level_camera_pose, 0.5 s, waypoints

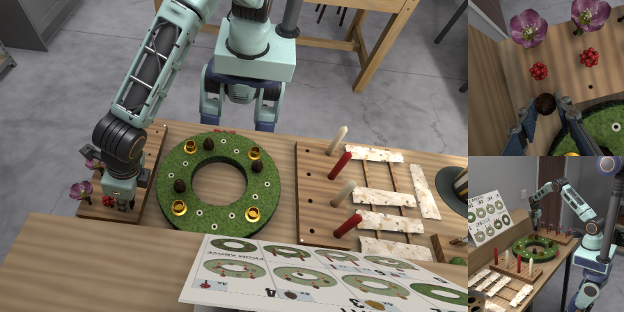R -226 660 289, -21 98 2, 11 0 99, 31. Base. Camera 716, 6 83 55, 100 -7 0
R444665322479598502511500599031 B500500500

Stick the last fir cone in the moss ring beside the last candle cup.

R461652322479598503511500599025
